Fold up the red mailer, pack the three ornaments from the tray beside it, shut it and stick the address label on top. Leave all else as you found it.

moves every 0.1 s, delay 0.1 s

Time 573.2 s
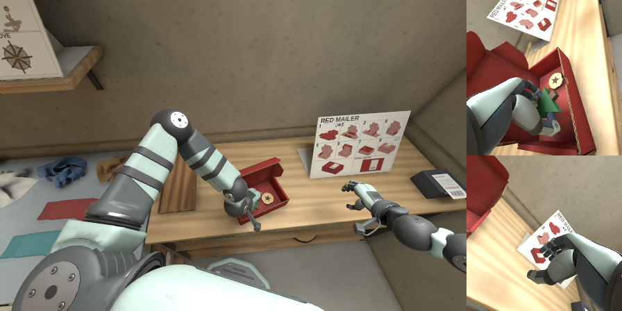C552 R593633306501597526505474596040t513513605i518566606m503566605r490566602e621576208 L516668316500600500438500421020t514484591i514440592m505462553r492464547e461569323 E514553

L497525506
L498523501
L499519500
L499516500
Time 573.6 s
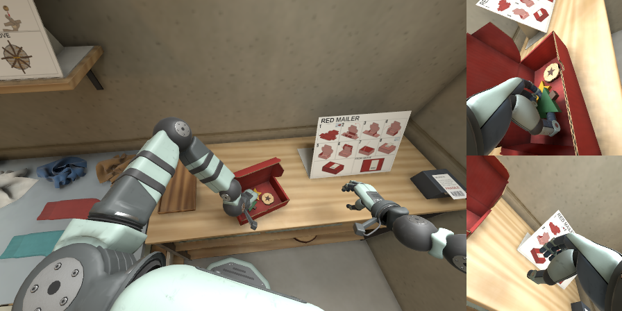C552 R593633306501597526505474596040t513513605i518566606m503566605r490566602e621576207 L515679319500600500438500421020t514484591i514440592m505462553r492464547e460576323 E514553

L499513499
L499510499
hold
L499501499
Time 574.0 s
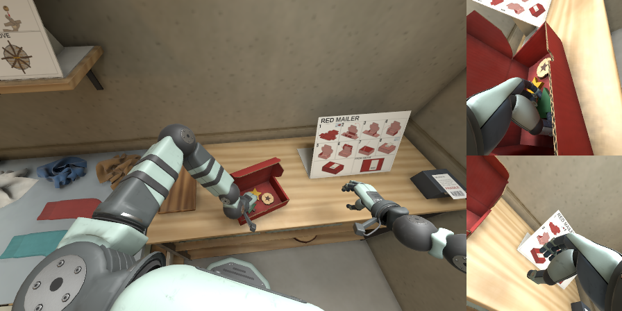C552 R593633306501597526505474596040t513513605i518566606m503566605r490566602e621576207 L515685319500600500438500421020t514484591i514440592m505462553r492464547e462580322 E514553

Lt499496498i501505498
Lt499498499i501504499m500500501r500500501
Li501503499m500500503r500500502
Lr500501502
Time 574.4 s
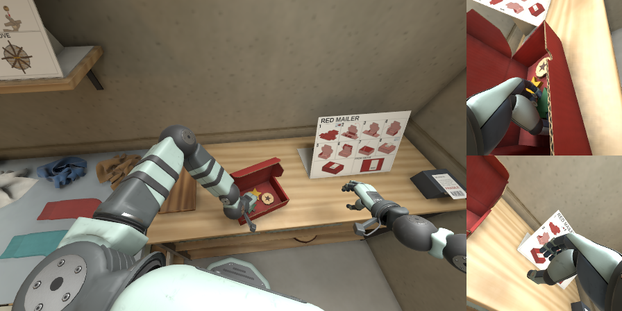C552 R593633306501597526505474596040t513513605i518566606m503566605r490566602e621576207 L515685319500600501438500421020t513484591i514440592m505462553r492464548e462581322 E514553

L498500500m500501503r500501502
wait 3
Lt500499500i500502500
Lt501500500i500501500
Lt500501500i500499500
hold
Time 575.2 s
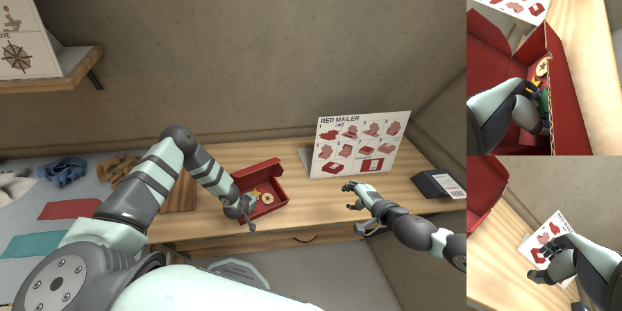C552 R593633306501597526505474596040t513513605i518566606m503566605r490566602e621576207 L514685319500600501438500421020t513484591i514439592m505464556r492465550e462581322 E514553

Lt500502500i500498500
hold
Lt498505500i499494500
Lt498506500i499492500m500500503r500501503
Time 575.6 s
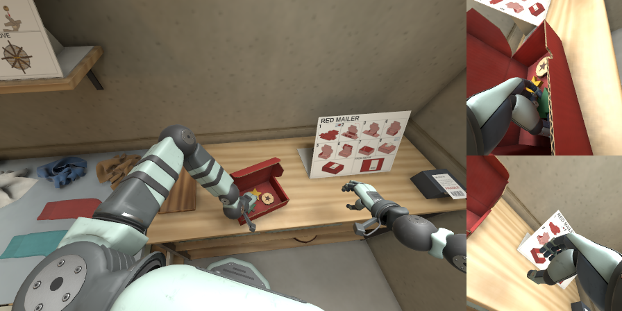C552 R593633306501597526505474596040t513513605i518566606m503566605r490566602e621576207 L514685319500600500438500421023t513486591i514437592m505464556r492465550e462581322 E514553

Lt498505499i498492499m500500504r500501504
Lm500500504r500501504
Lt501501500i499499500m500500504r500500503
Lt502498500i500503500m500500502
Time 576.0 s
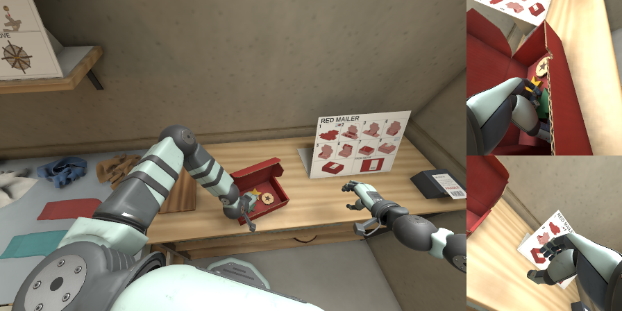C552 R593633306501597526505474596040t513513605i518566606m503566605r490566602e621576207 L514685319500600500438500421032t511491591i513429591m505464560r492466554e462581322 E514553

Lt502494500i501507500m500500499r500499499
Lt502491499i502510498m500500497r500500497
L499495499t501490498i501510498
L499486499t500503500i499496501m500500502r500500502e494493502
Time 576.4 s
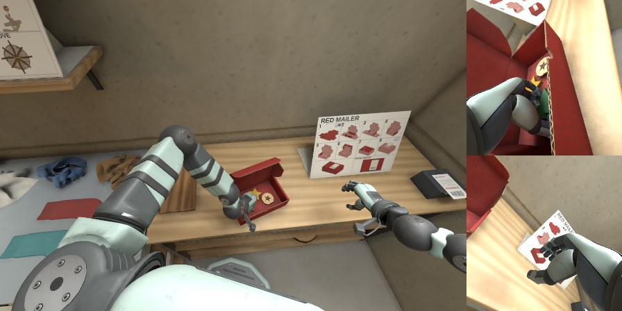C552 R593633306501597526505474596040t513513605i518566606m503566605r490566602e621576207 L514685319500600500438500421022t513485590i514437590m505464560r492466553e462581322 E514553

L498475499t500506500r500500503
L498467498t500508500i499492501
L496460492t500504500i500497500
L492456482t500501500
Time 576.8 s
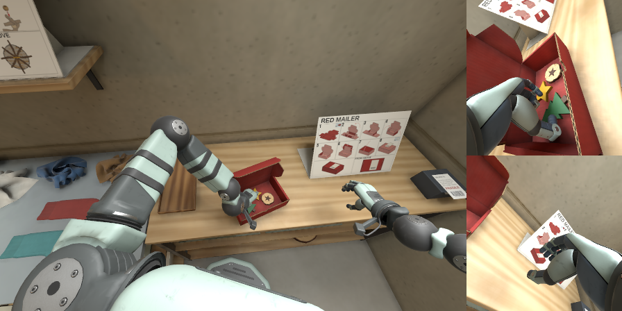C552 R593633306501597526505474596040t513513605i518566606m503566605r490566602e621576207 L514674318500600500438501421030t513490591i513431591m505464562r492466555e459574323 E514553

L490458478t500499500i500501500
L491464479
L493476485501500501500e508484496
L496489493
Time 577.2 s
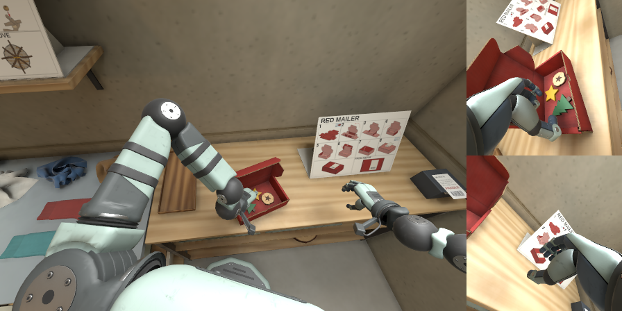C552 R593633306501597526505474596040t513513605i518566606m503566605r490566602e621576207 L511657310501600501438501421030t513490591i513431591m505464562r492466555e459562323 E514553

hold
hold
L499500499
hold
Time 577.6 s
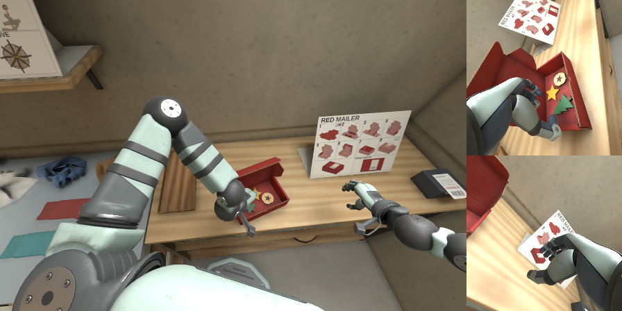C552 R593633306501597526505474596040t513513605i518566606m503566605r490566602e621576207 L510656310500600501438501421029t513490591i513432591m505464562r492466555e461560322 E514553

B500499501
L499500500 B499498502
L499500501500501500500 B498496504
L498499501 B498495505
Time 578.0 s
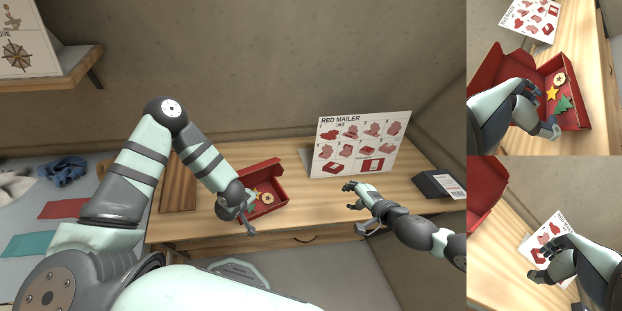C552 R593633306501597526505474596040t513513605i518566606m503566605r490566602e621576207 L511656310500600501438501422029t513489591i513432591m505464562r492466555e461560322 E514553

L497499501500501500500 B498494506
L498499502500502500500 B498493507
L497500504 B497492508
L497500504500502499500 B497491509
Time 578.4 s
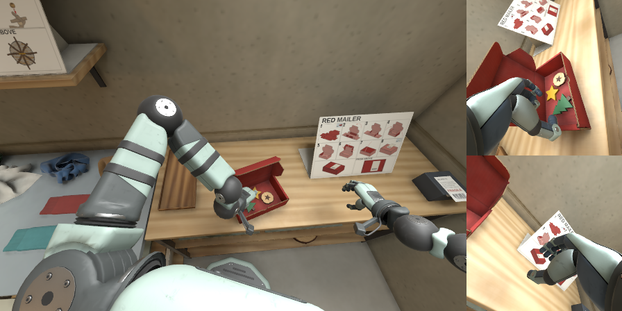C552 R593633306501597526505474596040t513513605i518566606m503566605r490566602e621576207 L510656311499600501436500423029t513490591i513432591m505464562r492466555e458560323 E514553

L497499504500502499500 B496490510
L497499504500502500500 B496489512
L497499504500503500500 B496488513
L497499505500503500500 B496488513
